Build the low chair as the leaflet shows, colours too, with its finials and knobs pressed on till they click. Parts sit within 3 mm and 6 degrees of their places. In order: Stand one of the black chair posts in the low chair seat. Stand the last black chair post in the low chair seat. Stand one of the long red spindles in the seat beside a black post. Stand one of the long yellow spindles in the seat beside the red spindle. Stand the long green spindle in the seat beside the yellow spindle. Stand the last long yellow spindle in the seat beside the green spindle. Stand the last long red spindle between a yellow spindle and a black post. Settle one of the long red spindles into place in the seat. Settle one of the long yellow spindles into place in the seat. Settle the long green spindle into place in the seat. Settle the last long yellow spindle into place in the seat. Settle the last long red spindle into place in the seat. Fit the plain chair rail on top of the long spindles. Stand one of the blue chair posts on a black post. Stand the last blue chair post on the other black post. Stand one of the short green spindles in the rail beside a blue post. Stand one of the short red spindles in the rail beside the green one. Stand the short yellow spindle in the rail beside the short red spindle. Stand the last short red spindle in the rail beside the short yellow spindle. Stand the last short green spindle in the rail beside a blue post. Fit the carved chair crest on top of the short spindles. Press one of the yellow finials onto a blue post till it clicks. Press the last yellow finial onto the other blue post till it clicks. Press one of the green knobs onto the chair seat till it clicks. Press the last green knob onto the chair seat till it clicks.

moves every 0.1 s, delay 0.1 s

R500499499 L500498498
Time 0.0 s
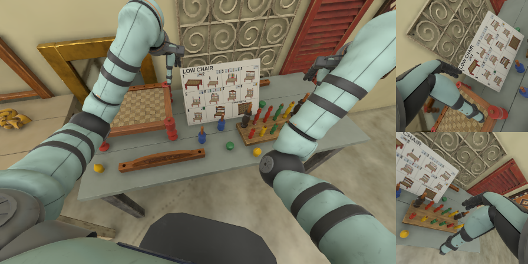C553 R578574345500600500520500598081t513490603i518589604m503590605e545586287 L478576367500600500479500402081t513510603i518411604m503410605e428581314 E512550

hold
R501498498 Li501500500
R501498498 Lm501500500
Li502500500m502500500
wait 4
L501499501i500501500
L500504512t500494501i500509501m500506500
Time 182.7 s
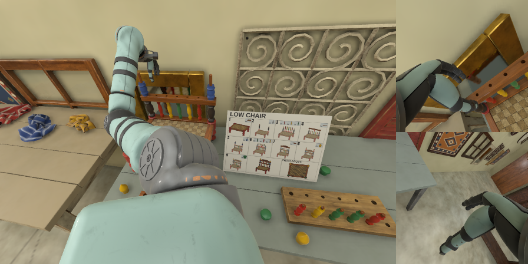C543 R634577197499600500599501516081t513490603i518589604m503590605e573594194 L447576422498600503488502401050t513492604i520430605m506429605e438575338 E581543

L542516470499516499500
L542516470498516499500e496514487
L543515470498517499500
L543515470499517499500
L543515470499517499500
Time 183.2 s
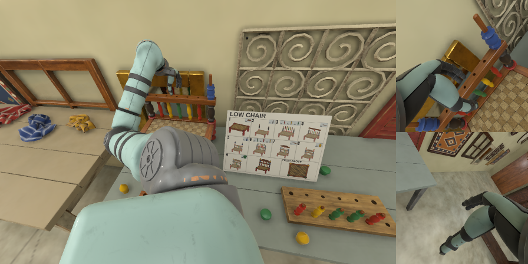C543 R634577197499600500599501516081t513490603i518589604m503590605e573593195 L470585406498600502460501408050t513492604i520430605m506429605e436584331 E581543

L543515470499518499500e508517495
L543515470499519499500e511517497
L543515470499519499500e511515498
L543515470499519499500e511514499
L533512476499514499500e510512500
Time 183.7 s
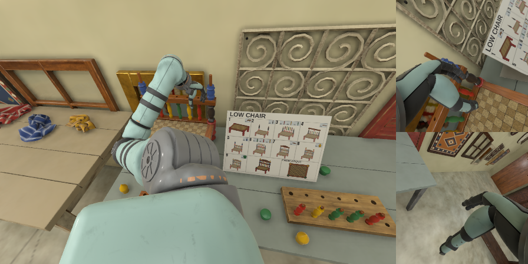C543 R634577197499600500599501516081t513490603i518589604m503590605e573594194 L494594391498600503432501427050t513492604i520430605m506429605e440593328 E581543

L516505488499507499500
hold
hold
hold
L517505486500508500500
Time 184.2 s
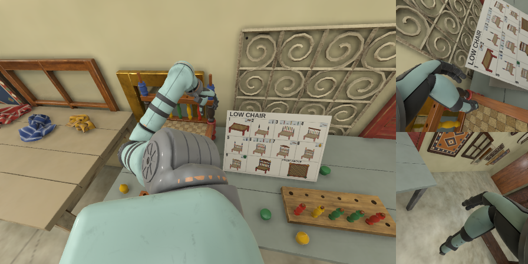C543 R634577197499600500599501516081t513490603i518589604m503590605e573593195 L502597385499600502423500436050t513492604i520430605m506429605e442595328 E581543

L535512474500516500500
L542514471500519500500e518514503
L542514471500519499500e521515504
L541513471499519499500e522513505
L540513471499518500500e523512506
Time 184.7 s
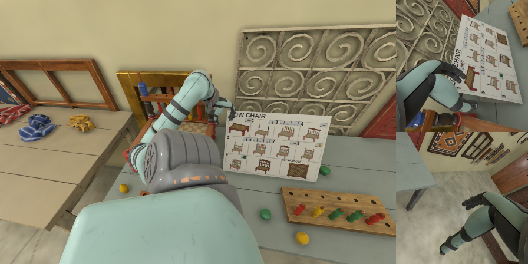C543 R634577197499600500599501516081t513490603i518589604m503590605e573593195 L520604373500600502409500458050t513492604i520430605m506429605e449601330 E581543

L540513470500518500500e525512506
L541514470500519499500e527513505
L542514470500519499500e530512505
L542514470499519500500e532511505
L541514470499519500500e534511504
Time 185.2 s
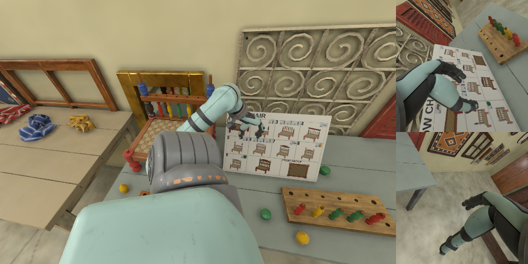C543 R634577197499600500599501516081t513490603i518589604m503590605e573593195 L543612358500600502400500492050t513492604i520430605m506429605e463607333 E581543

L541513471500518499500e536511501
L542513470500518499500e538510499
L542514470500518499500e540509498
L541514470500517500500e541509496
L542514470500516500500e542507493
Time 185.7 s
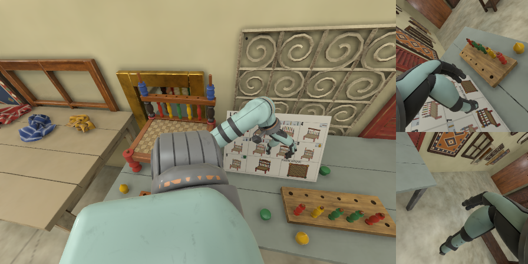C543 R634577197499600500599501516081t513490603i518589604m503590605e572594195 L566621342500600501404500527050t513492604i520430605m506429605e483612334 E581543

L542514471500516499500e542505491
L541514470499516499500e542504488
L541514470499515499500e543503486
L542513470500515499500e544500484
L542514470500514500500e544498483
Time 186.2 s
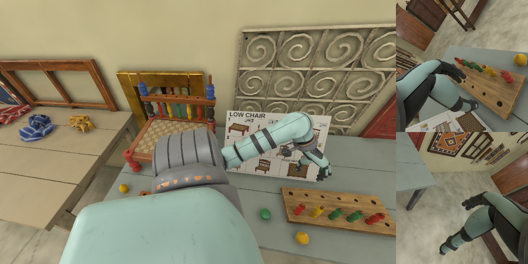C543 R633577197499600500599501516081t513490603i518589604m503590605e572594195 L589630327500600500416500555050t513492604i520430605m506429605e506615329 E581543

L541514470500513500500e543495482
L541514470500513499500e542492480
L541513470500512499500e542488479
L538512473500511499500e539486480
L533511476500509499500
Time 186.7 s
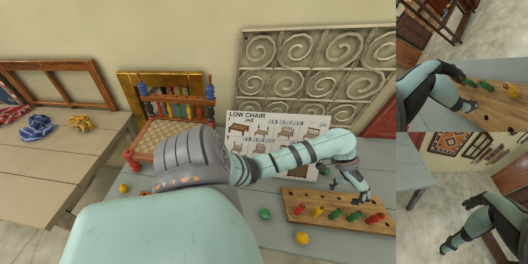C543 R633577197499600500599501516081t513490603i518589604m503590605e572593195 L613639311499600500433500574050t513492604i520430605m506429605e529611320 E581543

L526509480500506499500
L519506485501504499500
L510502492501503499500
L502499497
hold
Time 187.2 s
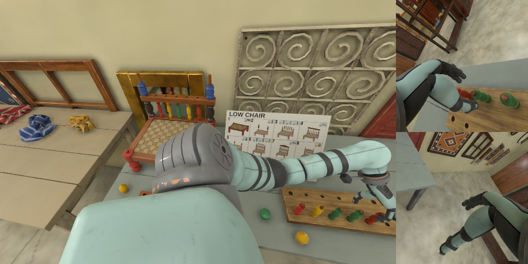C543 R633577197499600500599501516081t513490603i518589604m503590605e572593196 L626643302500600500442500582050t513492604i520430605m506429605e543604313 E581543

hold
hold
hold
L499499500
hold
hold
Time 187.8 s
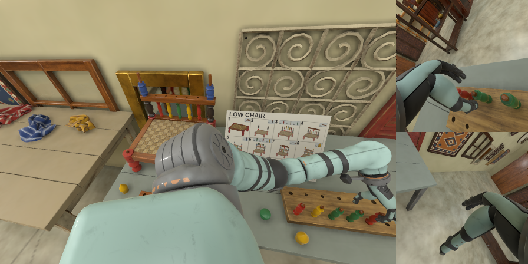C543 R633577197499600500599501516081t513490603i518589604m503590605e572593196 L626644302500600500442500582050t513492604i520430605m506429605e543604313 E581543

hold
Lt500495500i500505500m500505500
hold
Lt500495500i500505500m500505500
Lt500496500i500505500m500505500
Lt500496500i500505500m500505500
Lt500496500
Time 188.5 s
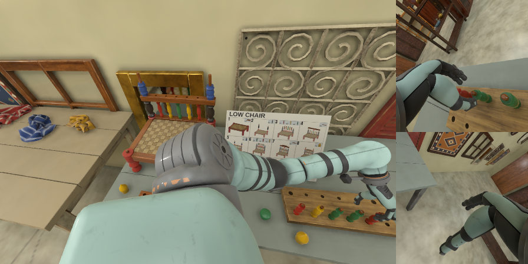C543 R633577197499600500599501516081t513490603i518589604m503590605e572593195 L626644302500600500442500582039t513487604i520435605m505434605e543604313 E581543

Lt500498500i500501500
Lt500490498i499505499m500505498
L499504501500499500500t500499500i500501500m500501500
L499514502t500492499i499504500m500505499
L498523502500499501500t500503501i500498501m500498501
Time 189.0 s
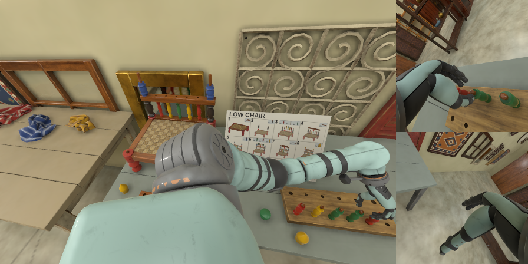C543 R633577197499600500599501516081t513490603i518589604m503590605e572593196 L626646303500600500442500581027t513480604i520441605m505440605e543604313 E581543

L499528501i500498500
L499525500
L499518499500500499500
L499510499
L498503499
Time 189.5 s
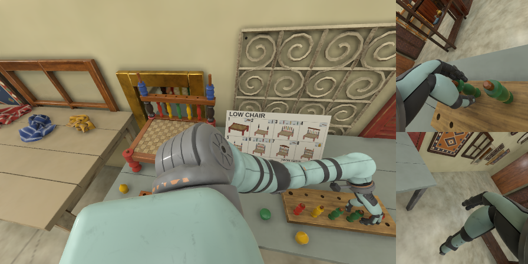C543 R633577197499600500599501516081t513490603i518589604m503590605e572593195 L626659303500600500441500581030t513482605i520439605m505439605e544604311 E581543

L498499499
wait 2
Lt500494500i500504500m500505500
hold
Li500504500m500505500
Lt500495500i500504500m500506500
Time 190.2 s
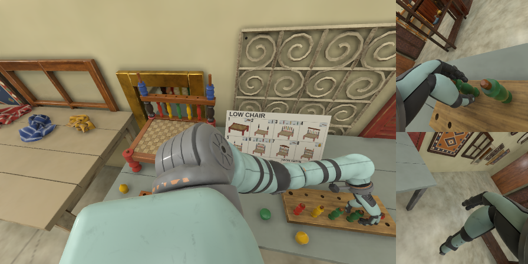C543 R633577197499600500599501516081t513490603i518589604m503590605e572593196 L626660303500600500441500581024t513478605i520442605m505442605e544604311 E581543

Lt500496500i500504500m500505500
Lt500496500i500504500m500506500
Lt499500500i500505500m500501500
Li500505500
Lt500496499i500501500m500503499
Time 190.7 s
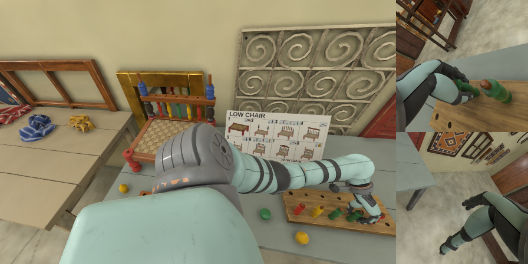C543 R633577197499600500599501516081t513490603i518589604m503590605e572593196 L626659303500600500441500581015t513475605i520447605m506447606e544604311 E581543

Lt501490497i500501499m500505498
Lt502489497
Lt502489497i499503499m500505498
L499492500i499504499m499506498
L499481500500499500500
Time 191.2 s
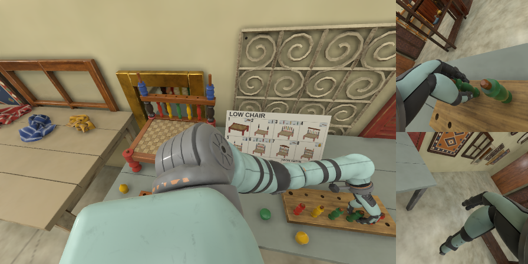C543 R633577197499600500599501516081t513490603i518589604m503590605e572593195 L626660303500600500441500581014t513473604i520447605m506448606e544604311 E581543

L496470502500497500500t500490497i499505498
L490462507500494500500
L483460514500491500500t500488496i499505498m500506497
L474463521500489500500t500487496i499506498m500507497
L468466527500488500500t501486496e472509519
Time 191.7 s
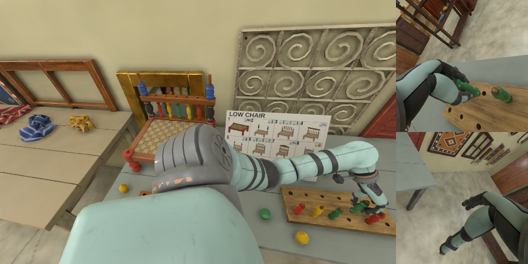C543 R633577197499600500599501516081t513490603i518589604m503590605e572593196 L622644307500600500434500575013t513473604i520447605m505448606e537607316 E581543

L466469530499487501500e471507519
L465472531499487501500e471504521
L465472531500486501500t500487496e471502522
L465471531500485501500
L464472531500484500500
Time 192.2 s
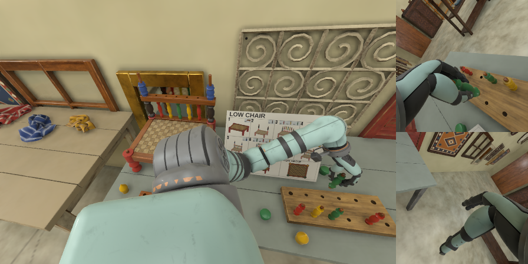C543 R633577197499600500599501516081t513490603i518589604m503590605e572593195 L604628323500600500418500557013t513473604i520447605m505448606e520611327 E581543

L464472531500484500500
L465471531499484501500e472492521
L465471531500483501500e473490520
L465472530500482500500e471488520
L465471530500482500500e470485520
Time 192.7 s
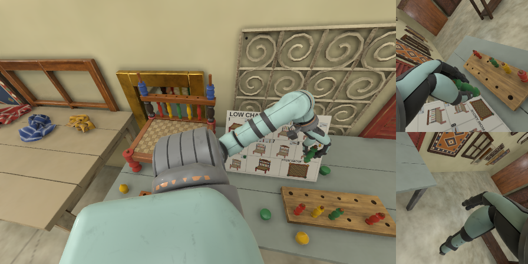C543 R633577197499600500599501516081t513490603i518589604m503590605e572593195 L585613339500600500404500529013t513473604i520447605m505448606e503608338 E581543

L465471530500482501500e471482519
L465471531500481501500e471481517
L465472530500481500500e471481515
L465472529500482500500e472480513
L466472529500482501500e474479512
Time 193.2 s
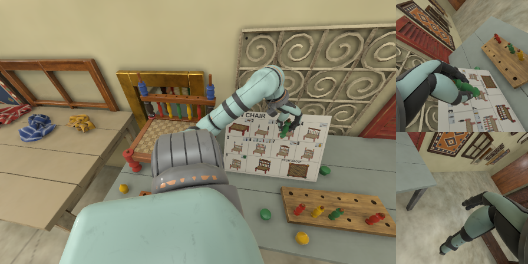C543 R633577197499600500599501516081t513490603i518589604m503590605e572593195 L566598356501600500400501494013t513473604i520447605m505448606e486599348 E581543

L466472529500481501500e475478510
L466472529500481500500
L466472529501482500500
L466472530501482501500
L466472530500481501500e481479505
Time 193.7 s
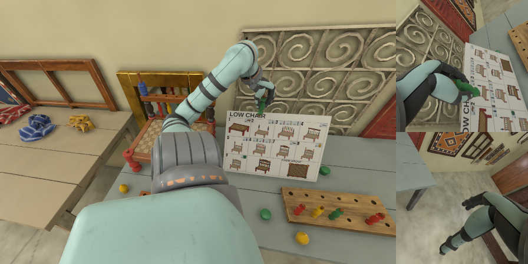C543 R634577197499600500599501516081t513490603i518589604m503590605e572594194 L548583373501600500408501460013t513473604i520447605m505448606e472587352 E581543

L466472530500481500500e485480504
L466471530500481500500e486479504
L465471530501481501500
L464472530501482501500
L464471530500482500500
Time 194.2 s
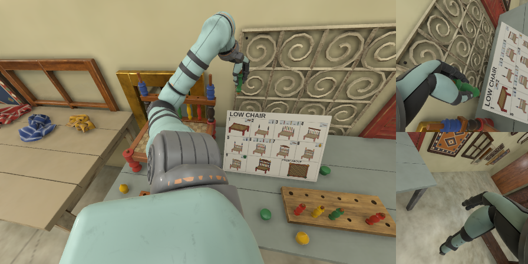C543 R634577197499600500599501516081t513490603i518589604m503590605e573593194 L529568389500600500428500431013t513473604i520447605m505448606e463575354 E581543

L464471530500482500500
L464473530501482501500e498483503
L463476531501482501500
L462479533501483500500
L461488533501484501500
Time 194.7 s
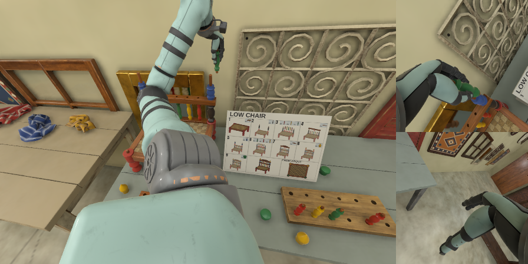C543 R634577197499600500599501516081t513490603i518589604m503590605e573594194 L510554406501600499455500411013t513473604i520447605m505448606e459564356 E581543

L461502533501484501500
L467519528501485501500
L477536519500485501500
L486547510500486500500e497535490
L493551503501487500500e499539488
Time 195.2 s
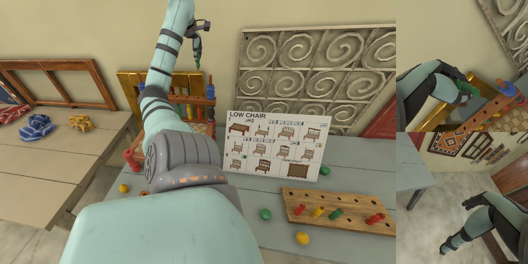C543 R634577197499600500599501516081t513490603i518589604m503590605e573594194 L492560422500600499483499402013t513473604i520447605m505448606e460567355 E581543

L497550499501489501500
L499545498500490500500
L499538498500493500500
L499529499500496500500
L499518499t499487496m500508497
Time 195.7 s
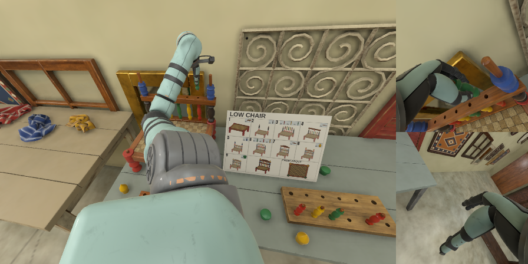C543 R634577197499600500599501516081t513490603i518589604m503590605e573594194 L491586423500600500502500400013t513473604i520447605m505448606e458584348 E581543

hold
hold
hold
L499498499
L499499499
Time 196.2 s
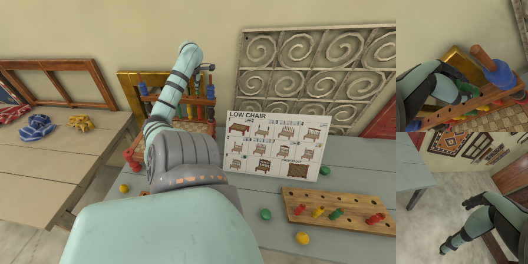C543 R634577197499600500599501516081t513490603i518589604m503590605e573594194 L491591423500600500504500400013t512473604i520447605m505448606e458587347 E581543

L500501498501500501500
L501503498502500503500
L500504499
L499504499
L499504499
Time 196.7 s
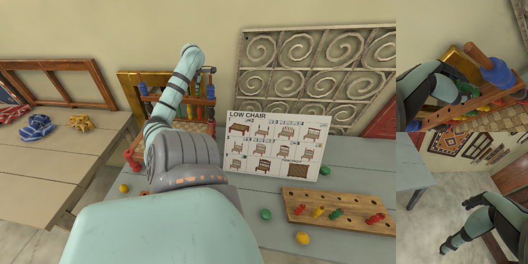C543 R634577197499600500599501516081t513490603i518589604m503590605e573594194 L491593423497600502504502400013t512473604i520447605m505448606e458588346 E581543

L499504499
L499504498
L499503498
L499501499
hold
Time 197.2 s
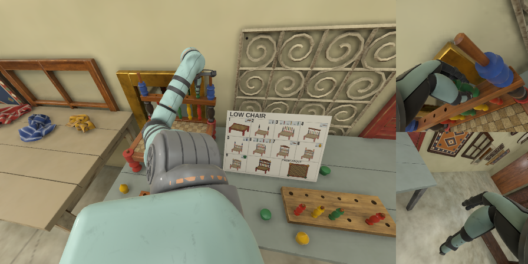C543 R634577197499600500599501516081t513490603i518589604m503590605e573594194 L491597423497600502504502400013t512473604i520447605m505448606e458590345 E581543

hold
Lt500493498i500503499m500504498
Lt501500500i500501500m500501500
Lt500501500i500499500m500499500
Lt500501500i500498500m500498500
Lt500502500i500497500m500497500
Lt500502500i500497500m500497500
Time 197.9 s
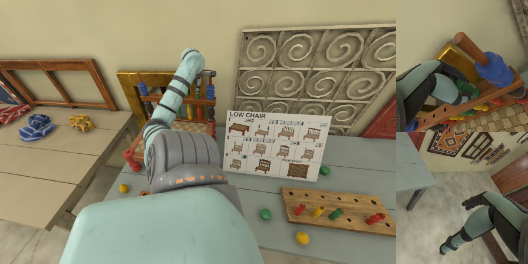C543 R634577197499600500599501516081t513490603i518589604m503590605e573594194 L491597424497600502504502400016t512475605i520446605m505447606e458590345 E581543

Lt500508500i500492501m500492500
Li500494500
Lt500505499i500496500m500495499
Lt500502500
hold
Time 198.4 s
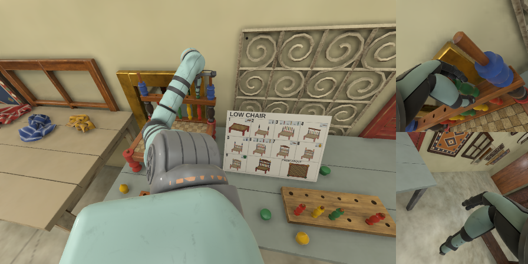C543 R634577197499600500599501516081t513490603i518589604m503590605e573594194 L491597423497600502504502400031t512482605i520439605m506439606e458590345 E581543

hold
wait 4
L499491498
L499480498
L500469499
L500459499
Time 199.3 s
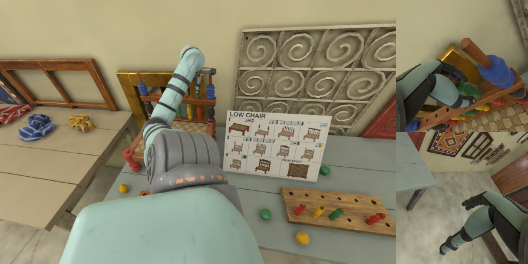C543 R634577197499600500599501516081t513490603i518589604m503590605e573594194 L491593423497600502504502400032t512483605i520439605m506438605e458588346 E581543

L503453495500502500500
L509451489500505500500
L519459481500507500500
L531475473500508500500
L537492468500509500500
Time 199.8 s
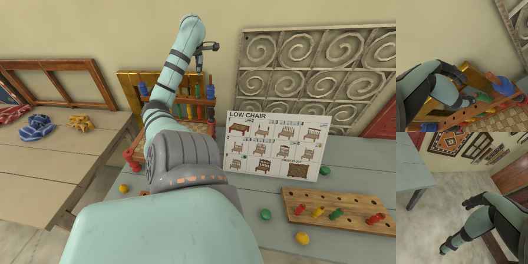C543 R634577197499600500599501516081t513490603i518589604m503590605e573594194 L496570419497600502497502400032t512483605i520439605m506438605e460575353 E581543

L539505466500509500500
L539514465499510499500e502506499
L539518466499511499500e505509499
L539520467499511499500e506508500
L538520466499511499500e508509500
